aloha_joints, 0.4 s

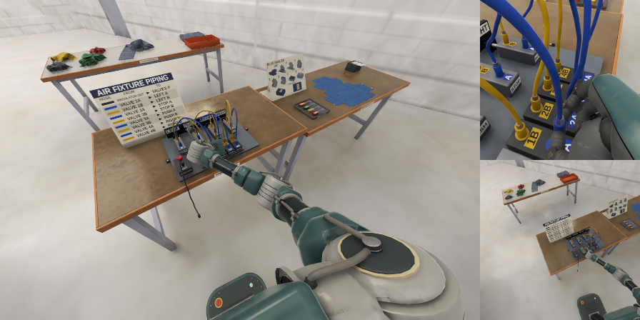R joints 43 12 -47 68 -11 -83 128, 706 -122 957, 55 11 -83, 20 -98 0, 2, tips 18 34 106, 19 59 109, 7 43 66, -9 40 60, -20 37 56. Torso joints 846. Base. Head -23 50. Camera 125 -32 1562, 58 -25 -77, -39 -92 0
[0.743, 0.211, -0.827, 1.195, -0.193, -1.454, 2.241, 0.02, 0.018, 0.034, 0.106, 0.019, 0.059, 0.109, 0.007, 0.043, 0.066, -0.009, 0.040, 0.060, -0.020, 0.037, 0.056, 0.846, 0.000, 0.000, 0.000, -0.398, 0.880]

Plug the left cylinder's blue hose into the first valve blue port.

[0.752, 0.172, -0.843, 1.091, -0.225, -1.397, 2.268, 0.00, 0.020, 0.057, 0.091, 0.024, 0.034, 0.090, 0.007, 0.043, 0.066, -0.010, 0.040, 0.060, -0.019, 0.037, 0.056, 0.846, 0.000, 0.000, 0.000, -0.397, 0.878]
